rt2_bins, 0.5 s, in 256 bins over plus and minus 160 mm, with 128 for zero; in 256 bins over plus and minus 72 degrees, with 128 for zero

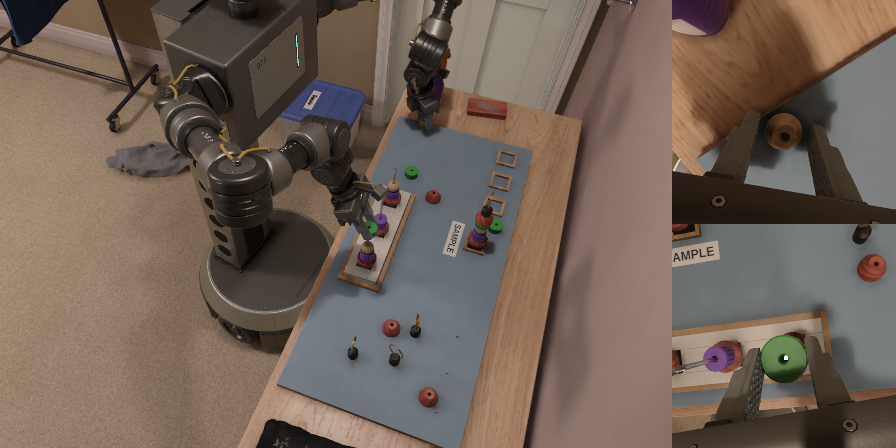R 497 -190 188, 40 11 -91, 26 -97 0, 35. L 399 343 39, 12 17 -98, 82 -57 0, 41. Camera 825 -878 1236, -31 51 -81, 86 52 0

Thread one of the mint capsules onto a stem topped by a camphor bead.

0 128 129 91 128 128 128 142 128 128 125 128 128 128 199
